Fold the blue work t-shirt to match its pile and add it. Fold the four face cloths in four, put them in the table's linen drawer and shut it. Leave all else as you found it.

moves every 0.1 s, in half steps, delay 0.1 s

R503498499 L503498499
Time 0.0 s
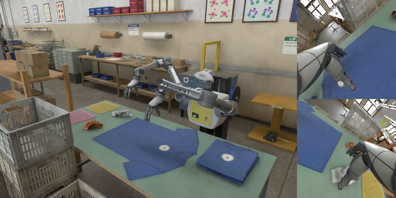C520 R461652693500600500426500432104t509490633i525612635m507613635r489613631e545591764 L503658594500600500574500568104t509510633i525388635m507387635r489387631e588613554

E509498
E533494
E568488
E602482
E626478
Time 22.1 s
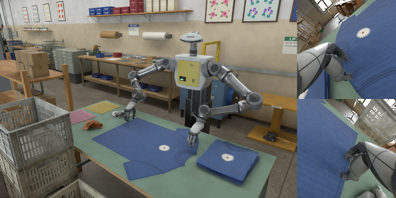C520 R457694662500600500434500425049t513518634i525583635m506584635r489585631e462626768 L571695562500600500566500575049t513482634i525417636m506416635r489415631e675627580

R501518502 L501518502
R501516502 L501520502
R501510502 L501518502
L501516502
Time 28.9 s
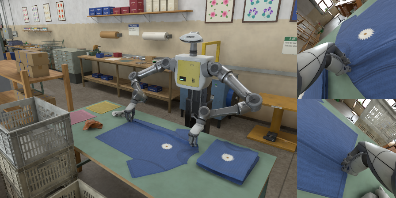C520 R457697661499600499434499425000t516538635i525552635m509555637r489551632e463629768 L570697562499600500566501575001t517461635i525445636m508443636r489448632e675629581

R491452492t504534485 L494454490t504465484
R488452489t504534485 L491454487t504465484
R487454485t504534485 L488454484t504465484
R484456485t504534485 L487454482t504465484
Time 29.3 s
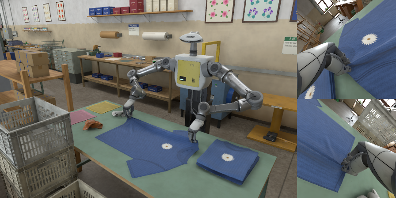C520 R454686659500600500434500425000t516538635i525552635m506553636r489551632e460623766 L568687559500600500566500575001t517461635i525445636m508443636r489448632e674624578

R483458483t504534485 L486456481t504465484
R483460483t504534485 L484458479t504465484
R484464485t504534485e486476481 L486464481t504465484e483476483
R488474489t504534485 L490474485t504465484
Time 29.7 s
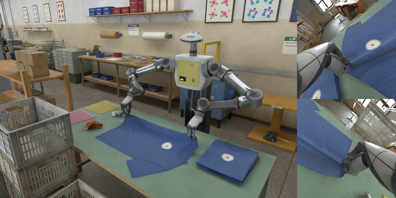C520 R451678655500600500434500425000t516538635i525552635m506553636r489551632e457619763 L565678555500600500566500575001t517461635i525445636m508443636r489448632e672619575

R492484494t504534485 L495484491t504465484
Rt504534485 L499492498t504465484
R500496500t504534485 Lt504465484
Rt504534485 Lt504465484
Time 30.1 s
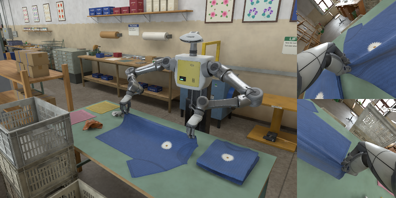C520 R449676654500600500434500425000t516538635i525552635m506553636r489551632e456616762 L564676553500600500566500575001t517461635i525445636m508443636r489448632e670616573

Rt504534485 Lt504465484
Rt504534485 Lt504465484
Rt504534485 Lt504465484
Rt504534485 Lt504465484
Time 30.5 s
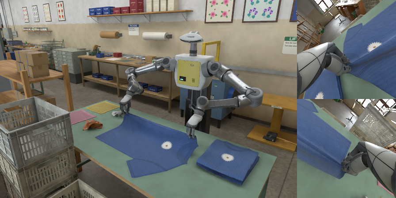C520 R449676653500600500434500425000t516538635i525552635m506553636r489551632e456616761 L564676553500600500566500575001t517461635i525445636m508443636r489448632e670616573

Rt504534485 Lt504465484
Rt504534485 Lt504465484
Rt504534485 Lt504465484
R498496501t504534485 L500496500t504465484
R497492500t504534485 L499492498t504465484
R493484495t504534485 L495484494t504465484
R492476491t504534485 L492476488t504465484
R487466485t504534485 L487466482t504465484
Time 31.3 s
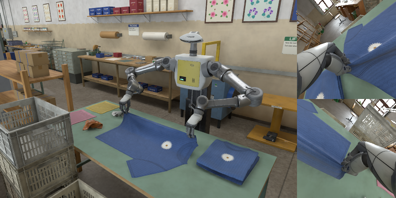C520 R448674653500600500434500425000t516538635i525552635m506553636r489551632e455615761 L563674552500600500566500575001t517461635i525445636m508443636r489448632e669616573

R483458480t504534485 L484458479t504465484
R478452477t504534485 L479452476t504465484
R476452476t504534485 L478452474t504465484
R474452473t504534485 L475452471t504465484
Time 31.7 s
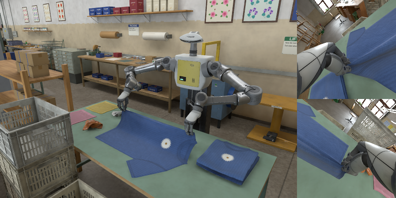C520 R444665648500600500434500425000t516538635i525552635m506553636r489551632e453612757 L559666547500600500566500575001t517461635i525445636m508443636r489448632e666612570

R475454471t504534485 L475452468t504465484
R474454470t504534485 L475454468t504465484
R474456470t504534485 L474458470t504465484
R472458468t504534485 L472458468t504465484
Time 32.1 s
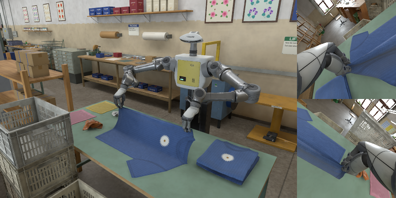C520 R438657642500600500434500425000t516538635i525552635m506553636r489551632e451608752 L554657541500600500566500575001t517461635i525445636m508443636r489448632e661608567

R472460468t504534485 L471458467t504465484
R471462467t504534485 L471460467t504465484e464480486
R468462467t504534485e492482457 L470462465500498503500t504465484
R470462465t504534485e493482458 L471464464t504465484
